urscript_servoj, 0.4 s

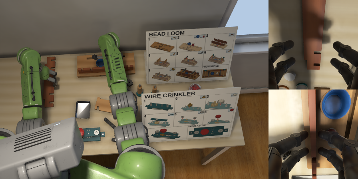R joints -19 52 -2 40 34 -108 43, 643 -9 55, 1 -1 -100, 98 18 1, 16, tips 19 -16 146, 18 16 146, -18 17 146, -18 -17 146. L joints 14 -7 63 46 46 -129 132, 514 308 81, 0 0 -100, 18 -98 0, 71, tips 18 44 146, 18 -43 147, -18 -43 146, -18 44 146. Torso joints 746. Base. Camera -25 -194 1469, 37 4 -93, 12 -99 0
servoj([-0.3297, 0.9037, -0.0351, 0.6951, 0.5857, -1.8848, 0.7483]) # right
rq_move(222) # right
set_thumb([0.019, -0.016, 0.146]) # right
set_index([0.018, 0.016, 0.146]) # right
set_middle([-0.018, 0.017, 0.146]) # right
set_ring([-0.018, -0.017, 0.146]) # right
servoj([0.2496, -0.1185, 1.1074, 0.8013, 0.8089, -2.2468, 2.3047]) # left
rq_move(112) # left
set_thumb([0.018, 0.044, 0.146]) # left
set_index([0.018, -0.043, 0.147]) # left
set_middle([-0.018, -0.043, 0.146]) # left
set_ring([-0.018, 0.044, 0.146]) # left
set_torso([0.746])
set_base([0.000, 0.000, 0.0000])

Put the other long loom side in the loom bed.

servoj([-0.3295, 0.8906, -0.0178, 0.7141, 0.6019, -1.9175, 0.7643]) # right
rq_move(219) # right
set_index([0.018, 0.018, 0.146]) # right
servoj([0.2489, -0.1144, 1.0897, 0.8029, 0.7963, -2.2270, 2.2928]) # left
set_thumb([0.018, 0.043, 0.146]) # left
